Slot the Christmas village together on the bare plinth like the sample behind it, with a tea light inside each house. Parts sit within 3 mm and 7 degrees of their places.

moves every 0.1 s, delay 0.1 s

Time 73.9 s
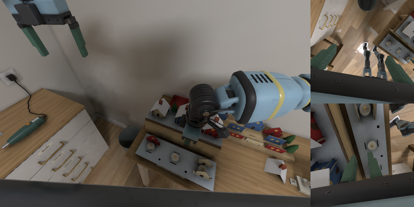C546 R537612307501600500457500410024e609539291 L435539338500600501600500495110e397486271

R549499482e543500461
R551500484e541501456
R552501487e538503453
R552499492e534503450
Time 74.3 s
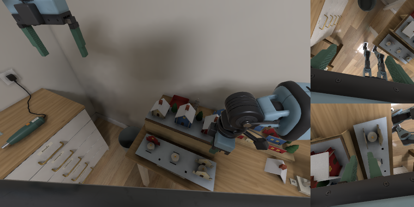C546 R559612298501600500457500410024e629539274 L435539338500600501600500495110e397486271

R553500496e529504450
R553499501
R553501506500500499500
R552499511
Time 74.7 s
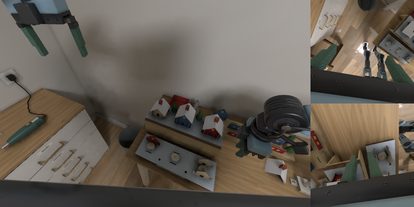C546 R581612296500600499457499410024e641540252 L435539338500600501600500495110e396486271

R551499515
R549500519
R548500523
R546500526
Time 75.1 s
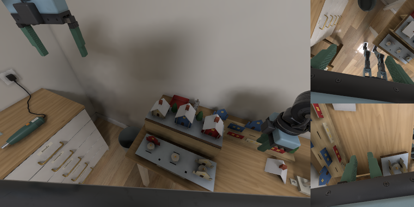C546 R604611302500600499457500410024e645542240 L435539338500600501600500495110e396486271

R545500527e498496507
R545500528
R545500528
R545502527
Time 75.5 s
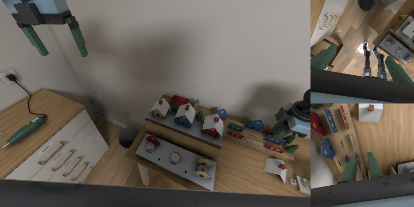C546 R624612314500600499457500410024e645542242 L435539338500600501600500495110e397486271

R545503527
R544506527
R542512526
R538519524e486504530
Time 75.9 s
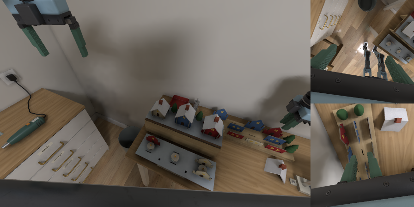C546 R643613326500600499457499410024e642542251 L435539338500600501600500495110e397486271

R528523517e487506526
R515522510e491510517
R506517504
R502507501
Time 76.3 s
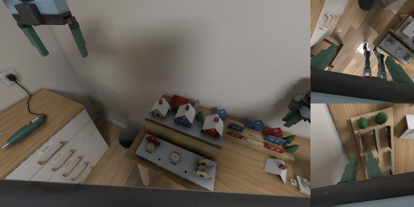C546 R656622333500600499457499410024e637546262 L435539338500600501600500495110e397486271

hold
hold
hold
R499508499
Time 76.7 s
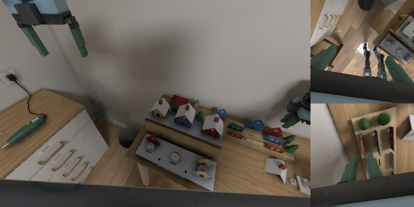C546 R656624334500600500457500410024e636547263 L435539338500600501600500495110e397486271

R499516498
R499521498
R499522499500500501500
R499521500
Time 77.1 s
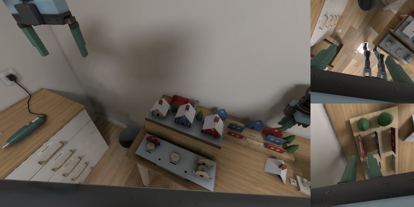C546 R656630333501600500457500410024e636549264 L435539338500600501600500495110e397486271

R499518501
R500510500
hold
R500500500
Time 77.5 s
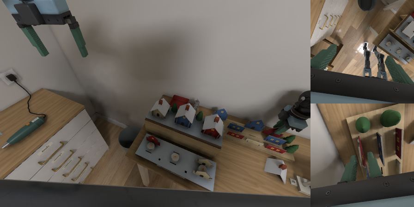C546 R656637333500600500457499410024e634553265 L435539338500600501600500495110e397486271

R500500500500500500476
hold
hold
hold
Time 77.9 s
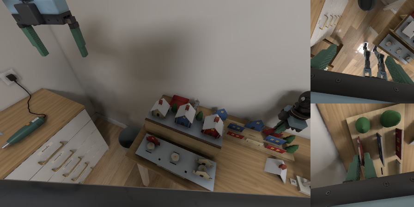C546 R656637333500600500457500410004e634553265 L435539338500600501600500495110e397486271

hold
hold
R500491500
R499480500
R496467497
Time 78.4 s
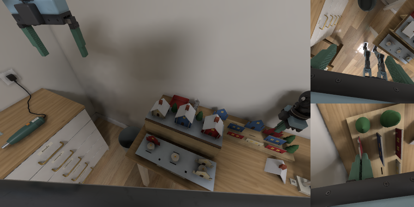C546 R656636333500600500457500410002e634552265 L435539338500600501600500495110e397486271

R490460492
R480460486
R470466479
R463476475
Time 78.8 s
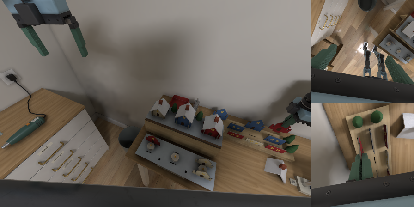C546 R651620330500600500457500410002e640545257 L435539338500600501600500495110e397486271

R459484472
R457491471
R456495471
R456499470
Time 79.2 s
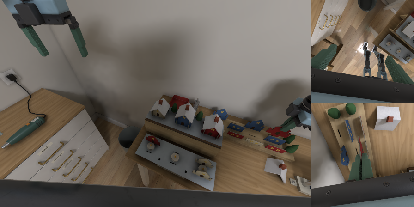C546 R634612318500600500457500410002e644543244 L435539338500600501600500495110e397486271

R456500470
R456501471
R455501471e502497493
R455501472
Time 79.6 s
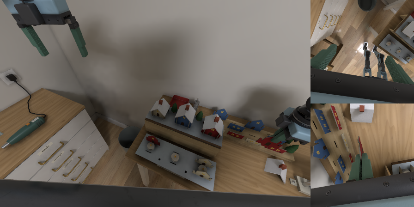C546 R615612305500600500457500410002e646544237 L435539338500600501600500495110e397486271

R454500474
R452501477
R451501480
R449500485
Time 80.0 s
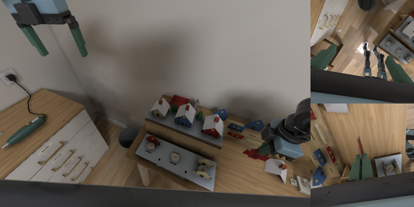C546 R595612294500600500457500410002e646542238 L435539338500600501600500495110e397486271

R448500490
R447500495e481493550
R447501498e474492554
R447500502e467494556
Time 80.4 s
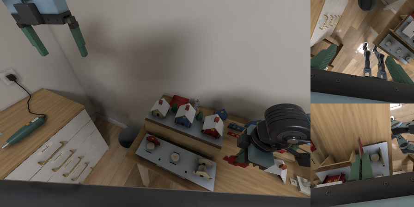C546 R573612289501600500457500410002e640540256 L435539338500600501600500495110e397486271

R447500507500500501500e462496554
R448500511e457498550
R449500514e456499544
R450500515e454500538
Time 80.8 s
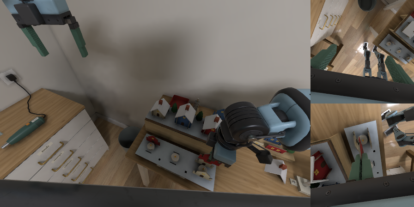C546 R550612292501600500457500410002e623538280 L435539338500600501600500495110e397486271

R450500515e453501534
R449500516e452502530
R450501516e452504525
R450502516e452504520
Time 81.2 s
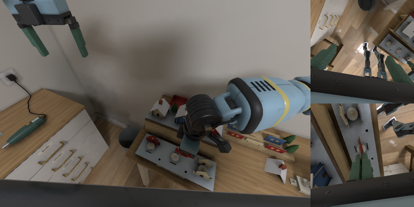C546 R528612298501600499457500410002e602539295 L435539338500600501600500495110e397486271

R451507515e453507516
R452513515e453511513
R455518515e455515510
R463527513e461519506
